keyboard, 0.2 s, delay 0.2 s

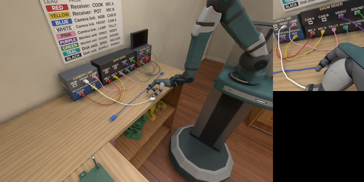R 87 494 610, -66 59 -48, -58 0 81, 21, tips 15 22 124, 15 72 126, 6 43 74. Base. Camera 540, 0 62 79, 100 0 0

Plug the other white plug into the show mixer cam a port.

> d3 f12 s1 x1
